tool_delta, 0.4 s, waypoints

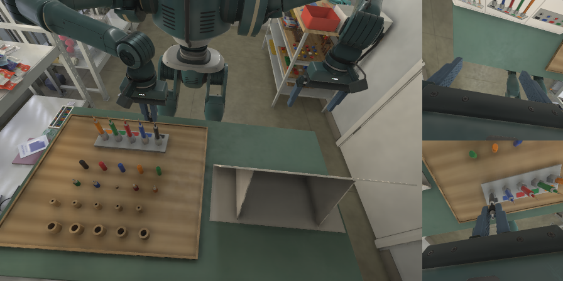R -143 450 409, -1 100 0, -100 -1 5, 13. L 327 377 429, 0 100 0, -100 0 6, 110. Base. Camera 1420, 7 80 59, 100 -9 0

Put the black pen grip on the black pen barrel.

R491496500500500500488 L500500500 B500500500
